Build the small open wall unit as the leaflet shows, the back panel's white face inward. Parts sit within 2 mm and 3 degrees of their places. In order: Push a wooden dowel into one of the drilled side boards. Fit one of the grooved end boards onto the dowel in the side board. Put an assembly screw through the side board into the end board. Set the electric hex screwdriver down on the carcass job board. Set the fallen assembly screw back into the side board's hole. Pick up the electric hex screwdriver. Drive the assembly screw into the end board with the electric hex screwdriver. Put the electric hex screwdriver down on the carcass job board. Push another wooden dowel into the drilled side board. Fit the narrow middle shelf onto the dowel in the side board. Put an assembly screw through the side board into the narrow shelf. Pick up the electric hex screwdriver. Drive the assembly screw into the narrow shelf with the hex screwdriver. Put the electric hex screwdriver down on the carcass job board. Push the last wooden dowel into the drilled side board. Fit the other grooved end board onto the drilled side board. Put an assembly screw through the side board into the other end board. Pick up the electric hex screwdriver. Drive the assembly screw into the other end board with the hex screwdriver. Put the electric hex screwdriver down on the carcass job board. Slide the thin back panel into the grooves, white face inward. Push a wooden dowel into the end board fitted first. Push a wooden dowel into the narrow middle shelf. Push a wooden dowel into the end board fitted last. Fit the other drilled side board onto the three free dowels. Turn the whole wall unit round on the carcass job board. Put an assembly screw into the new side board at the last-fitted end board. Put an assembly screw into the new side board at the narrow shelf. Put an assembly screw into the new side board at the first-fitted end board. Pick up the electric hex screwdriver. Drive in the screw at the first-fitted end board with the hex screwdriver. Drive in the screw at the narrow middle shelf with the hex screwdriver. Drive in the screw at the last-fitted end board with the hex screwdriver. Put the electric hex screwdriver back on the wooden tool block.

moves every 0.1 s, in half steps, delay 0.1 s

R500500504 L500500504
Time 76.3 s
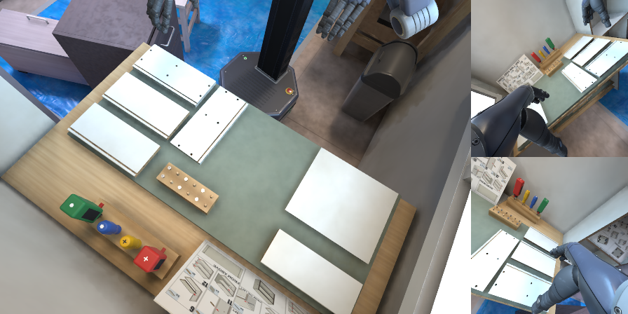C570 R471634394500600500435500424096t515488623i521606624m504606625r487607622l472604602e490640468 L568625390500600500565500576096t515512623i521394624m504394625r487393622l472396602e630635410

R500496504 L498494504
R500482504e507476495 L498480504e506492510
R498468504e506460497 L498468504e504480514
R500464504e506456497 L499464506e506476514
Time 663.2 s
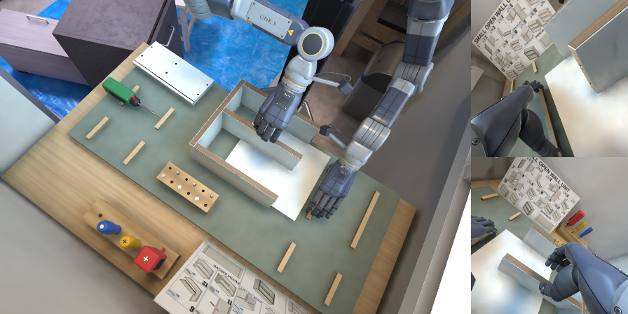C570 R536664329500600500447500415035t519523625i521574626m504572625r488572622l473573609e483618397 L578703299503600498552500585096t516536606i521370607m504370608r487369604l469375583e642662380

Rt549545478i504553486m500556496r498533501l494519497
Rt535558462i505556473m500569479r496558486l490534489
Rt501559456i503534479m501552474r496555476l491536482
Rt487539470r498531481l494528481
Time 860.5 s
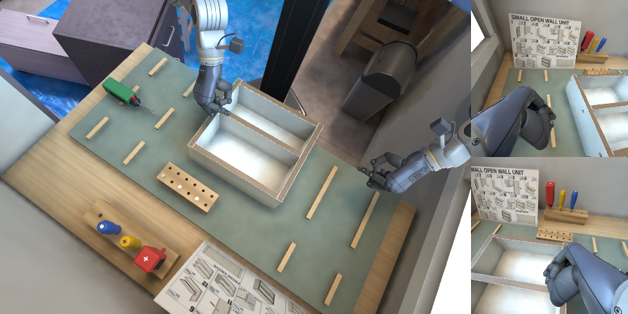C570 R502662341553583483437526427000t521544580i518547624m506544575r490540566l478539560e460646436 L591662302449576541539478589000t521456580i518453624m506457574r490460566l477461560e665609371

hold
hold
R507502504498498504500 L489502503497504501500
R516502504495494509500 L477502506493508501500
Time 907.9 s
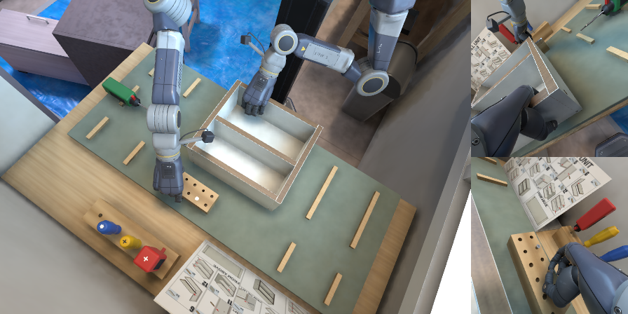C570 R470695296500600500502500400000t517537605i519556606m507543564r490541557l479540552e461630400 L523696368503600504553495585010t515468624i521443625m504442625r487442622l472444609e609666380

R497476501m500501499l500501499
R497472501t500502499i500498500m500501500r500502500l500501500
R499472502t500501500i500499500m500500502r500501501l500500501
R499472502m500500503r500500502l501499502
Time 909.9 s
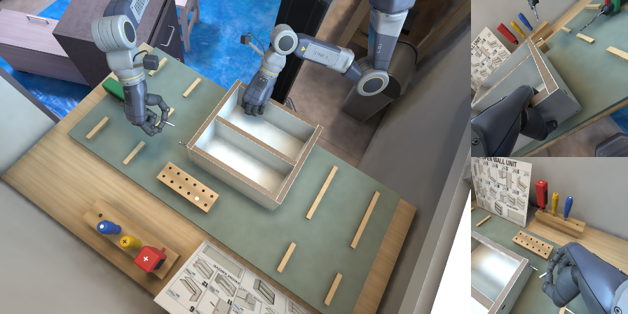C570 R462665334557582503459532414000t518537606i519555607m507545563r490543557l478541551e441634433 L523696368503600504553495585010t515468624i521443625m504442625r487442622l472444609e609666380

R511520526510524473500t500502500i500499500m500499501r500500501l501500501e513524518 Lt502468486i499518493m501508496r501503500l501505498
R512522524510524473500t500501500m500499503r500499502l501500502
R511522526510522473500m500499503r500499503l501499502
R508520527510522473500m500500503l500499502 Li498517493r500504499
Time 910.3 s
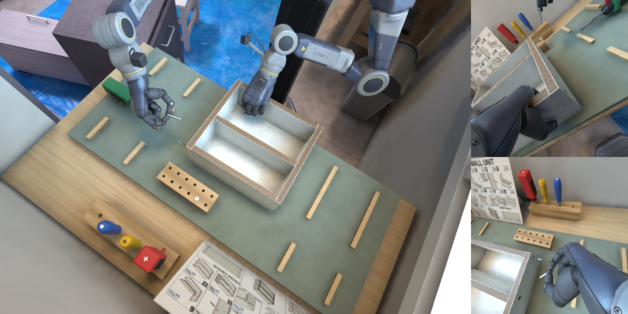C570 R466668341574567496452549427000t518537606i519555608m507544565r490542558l479541553e445642441 L523696368503600504553495585010t515468624i522443626m504442625r487442623l472444609e609665380

R511520526510524473500
R511522526510524473500
R513522527510522473500
R513522527510522473500
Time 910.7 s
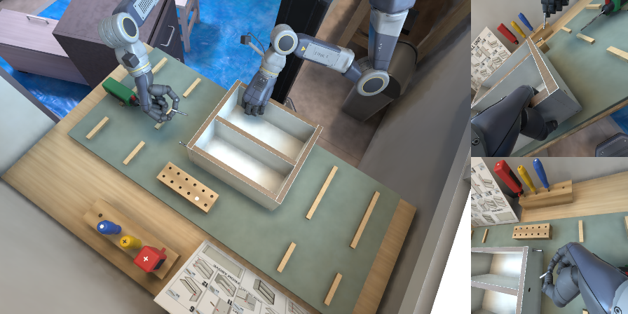C570 R469672346585551485451563440000t518537606i519555608m507544567r490542560l478540554e451649448 L523696368503600504553495585010t515468624i522443626m504442625r487442623l472444609e609665380

R513522527510524473500
R511522526509524475500
R514522525507522474500e538528527
R514522525508522472500e541526526
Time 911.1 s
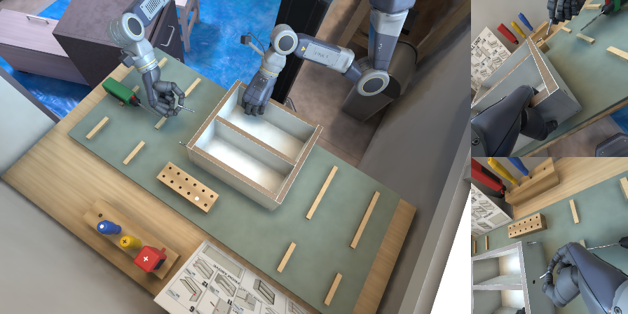C570 R472675351589537474455575452000t518537606i519555608m507544567r490542560l478540554e457654453 L523696368503600504553495585010t515468624i522443626m504442625r487442623l472444609e609665380

R514522525510524473500e547528522
R518524518511524474500e552528518 Lt502468486r501505498l503505498
R522526509510522473500e552526509
R524530497509522475500e548522503
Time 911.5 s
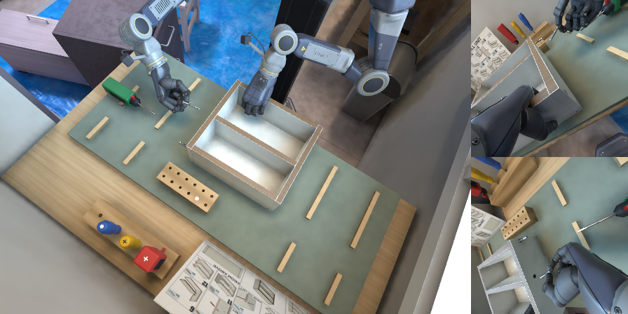C570 R476678356589521459464586465000t518537606i519555608m507544567r490542560l478540554e468661459 L523696368503600504553495585010t515468624i522443626m504442625r487442623l472444609e609665380

R524530488508520477500 Li497517492l502504499
R520522488507514483500
R511516492506510489500
R505510496 Lt503468486i500518492l502504498
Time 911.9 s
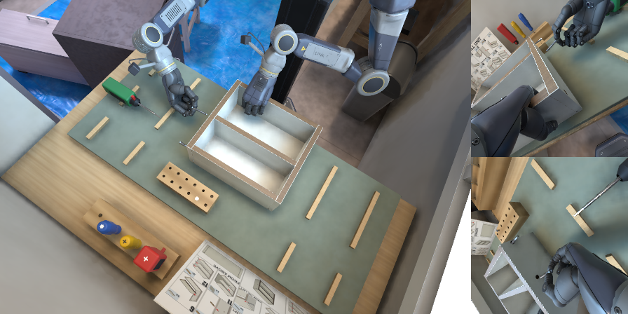C570 R482683354584509447474593475000t518537606i519555608m507544567r490542560l478540554e477665459 L523696368503600504553495585010t515468624i519443625m504442625r487443622l473444609e609665380

hold
hold
hold
hold
R503504499499506497500 Li502519492l502503499
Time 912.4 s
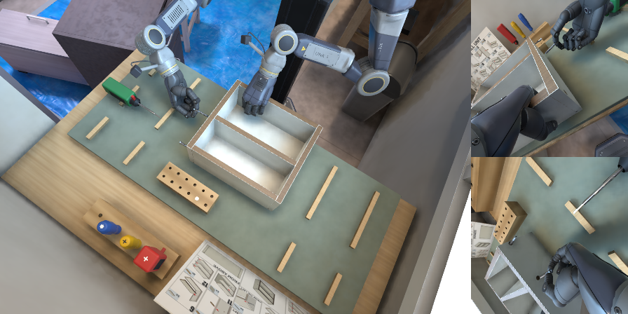C570 R482684353583508446476594477000t518537606i519555608m507544567r490542560l478540554e478665459 L523696368503600504553495585010t514468624i517443625m504442625r487443622l472444609e609665380

R506506497497510496500
R511504492496508498500
R512504490496506498500 Li504520491m500507497l501503499
R512504490
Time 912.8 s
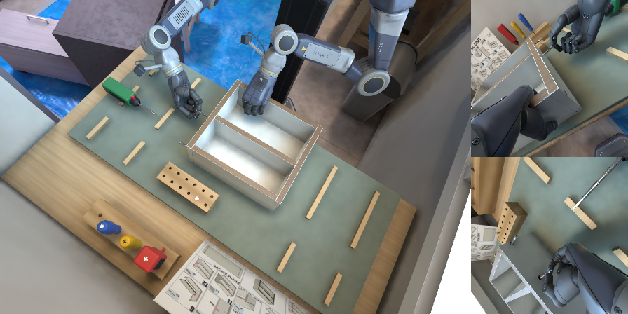C570 R485684352580505441476594476000t518537606i519555608m507544567r490542560l478540554e483667460 L523696368503600504553495585010t514468624i516443625m504442625r487443622l472444609e609665380

R511504492
R511504492
R511504492
R508504493
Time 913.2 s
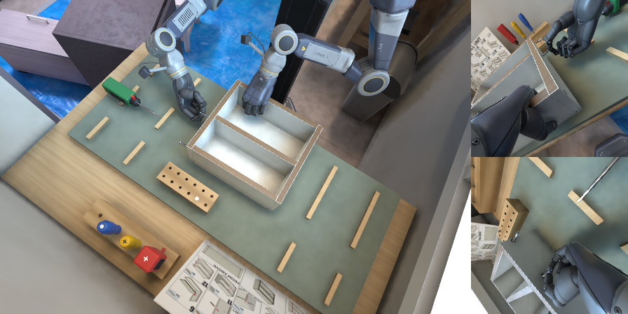C570 R488684350580505440476594476000t518537606i519555608m507544567r490542560l478540554e486667459 L523696368503600504553495585010t514468624i516443625m504442625r487443622l472444609e609665380

R505504496
hold
hold
Rm500500501
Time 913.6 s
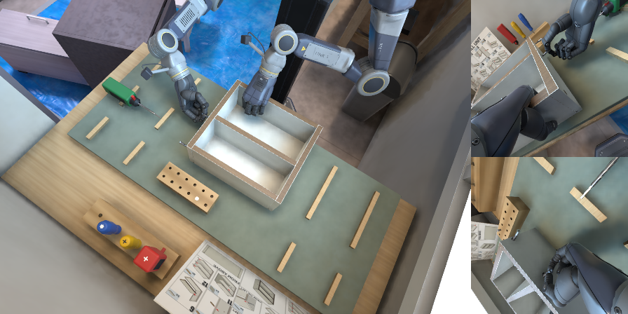C570 R489684349580505440476594476000t518537606i519555608m507544567r490542560l478540554e486667459 L523696368503600504553495585010t514468624i516443625m504442625r487443622l472444609e609665380

Rt500501500i500499500m500500501
Rt500499500i500501500m500500499
Rt500497500i500502500m500500499
Rt500496501i500504500 Lt502468486l500503499
Rt500495500i499505500
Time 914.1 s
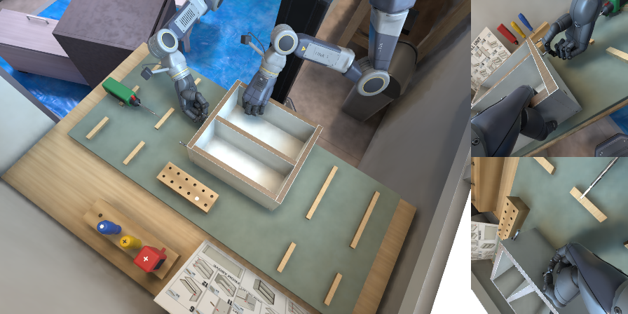C570 R489684349580505440476594476001t518535606i519557608m507544567r490542560l478540554e486667459 L523696368503600504553495585010t514468624i516443625m504442625r487443622l472444609e609665380

Rt500495501i499507500m500499503r500500502l500500502
Rt500496500m500499505r500500503l501498503
Rm500500506 Ll501504499
Rr500500502l501499502
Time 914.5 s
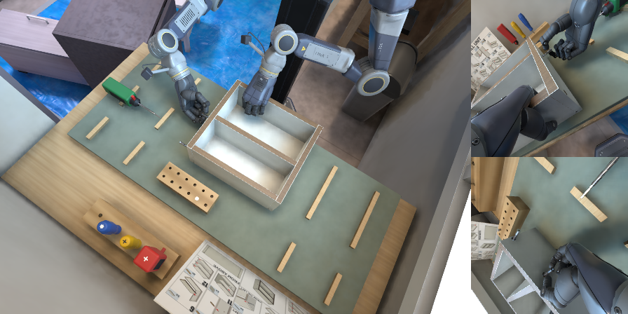C570 R489684349580505440476594476010t517529607i518564608m507543571r490542562l479539557e486667459 L523696368503600504553495585010t514468624i516443625m504442625r487443622l471444609e609665380

Rr500500502l500500502
hold
Rm499500501
Rr500499501l500501501
Lt502468486l502505499
hold
R492502503r500499501
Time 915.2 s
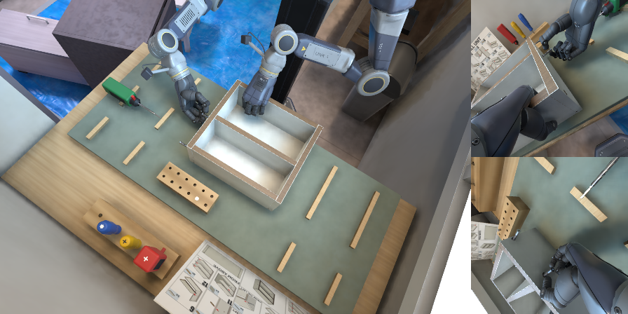C570 R489684349580505440476594476011t517529607i518565608m506544574r490541565l479539559e486667459 L523696368503600504553495585010t514468624i517443625m504442625r487443622l471444609e609665380

R486502509
R475500516
R465492524e492498507
R454478532e483496511
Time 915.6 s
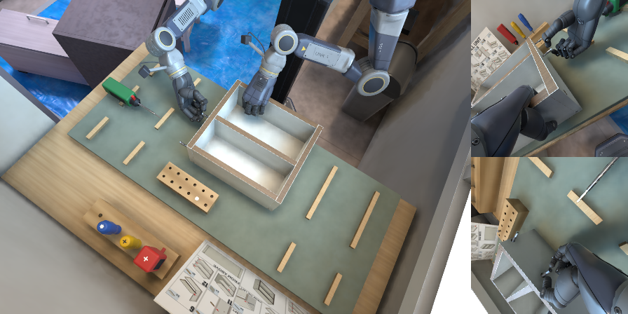C570 R485683352580505440476594476011t517529607i518565608m506544574r490540566l479539560e485667460 L523696368503600504553495584010t514468624i517443625m504442625r487443622l471445609e609665380

R446464537 Lm500506497l503504498
R452458527500494504500
R460458511497488510500
R477468488495484518500
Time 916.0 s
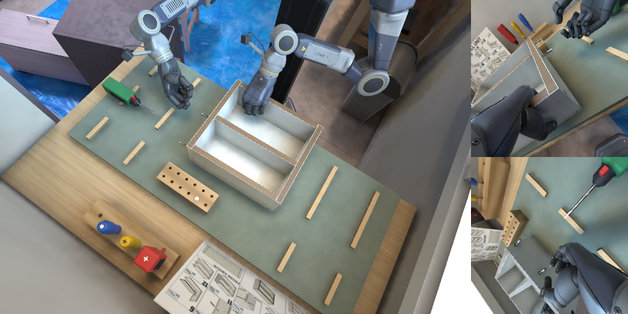C570 R475675358581507442474593475011t517529607i518565608m506544574r490540566l479539560e476664462 L523696368503600504553495584010t514468624i516443625m503442625r487443622l472444609e609665380

R492478469492480523500
R498480456491476525500
R499482454491476525500
R501484455490476527500
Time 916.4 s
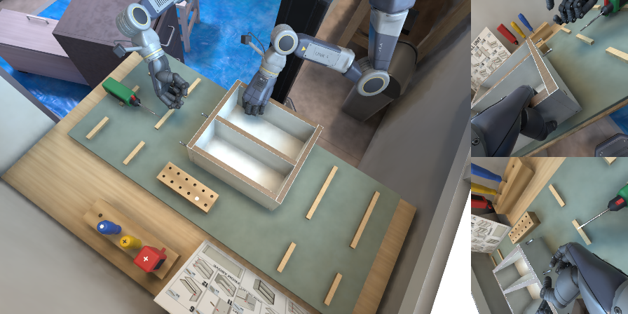C570 R474670353587517454465587466011t517529607i518565608m506544574r490540566l479539560e465660458 L523696368503600504553495585010t514468624i516443625m503442625r487443622l471444609e609665380

R501482455490478527500
R502482454492478528500e450460449
R504482454492476528500e454456446
R503482456490476527500e464458445
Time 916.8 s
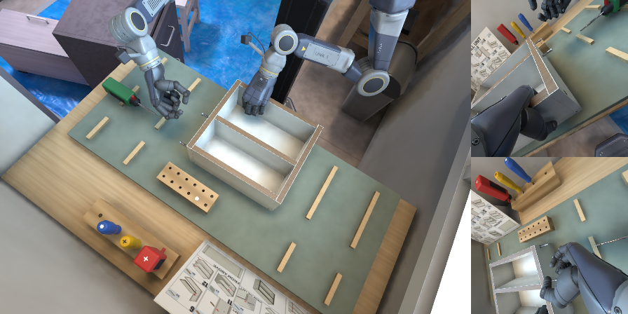C570 R476665342589536470454574451011t517529607i518565608m506544574r490540566l479539560e451649445 L523696368503600504553495585010t514468624i517443625m503442625r487443622l471444609e609665380

R503482456490478527500
R503484456493478526500
R503484456493476526500
R504486454490476527500
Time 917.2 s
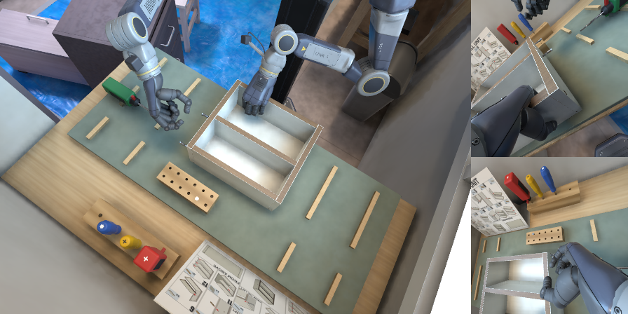C570 R477662334585550482451563440011t517529607i518565608m506544574r490540566l479539560e447643437 L523696368503600504553495585010t514468624i517443625m503442625r487443622l471444609e609665380

R505492455490478527500
R504500457490478527500
R504506457492476528500
R504508457492476528500
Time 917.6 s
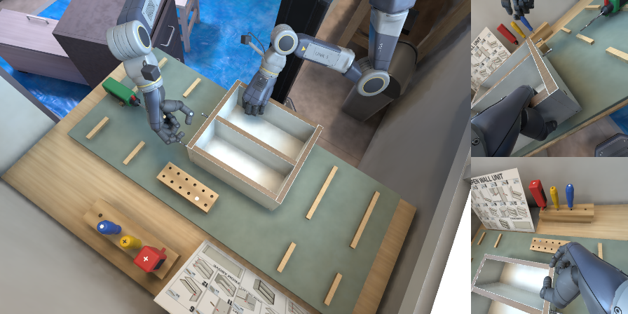C570 R478660323574567494452546425011t517529607i518565608m506544574r490540566l479539560e445633422 L523696368503600504553495585010t514468624i517443625m503442625r487443622l471444609e609665380

R506510458490476527500
R506510458490476527500
R506510458492478528500
R506510458490478527500e515466449
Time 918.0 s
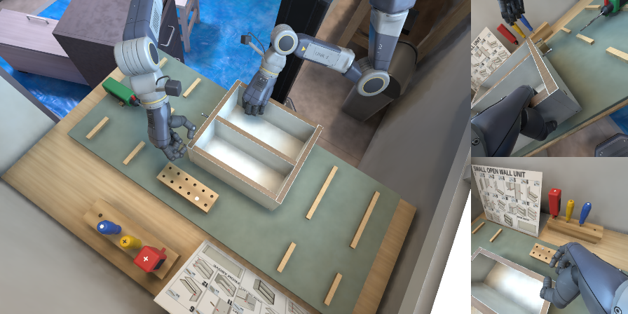C570 R479662314558581502460531414011t517529607i518565608m506544574r490540566l479539560e447628413 L523696368503600504553495585010t514468624i517443625m503442625r487443622l471444609e609665380

R506512458490476527500
R506510458490476527500
R508510459490476527500
R505510460492478528500
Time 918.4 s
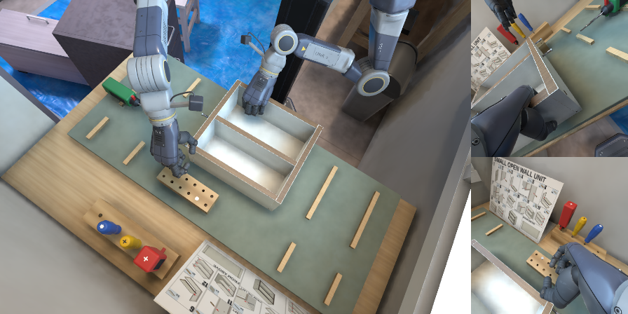C570 R481664305539592505472518406011t517529607i518565608m506544574r490540566l479539560e451622404 L523696368503600504553495585010t514468624i517443625m503442625r487443622l471444609e609665380

R505512460492478528500
R507514461490476527500
R508518463490476527500
R506538467492480523500
